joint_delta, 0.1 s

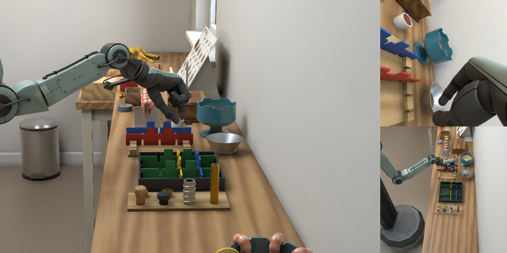R joints -31 6 107 -7 -58 -30, 606 275 120, 50 -19 -84, 58 79 17, 3, tips 19 40 148, 21 72 150, 8 52 89, -13 49 80. Torso joints 774. Camera 660 -1510 591, -1 96 -27, 100 2 2

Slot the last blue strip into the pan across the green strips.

R501505496596506397499t500500500i500500500m500500500r500500499
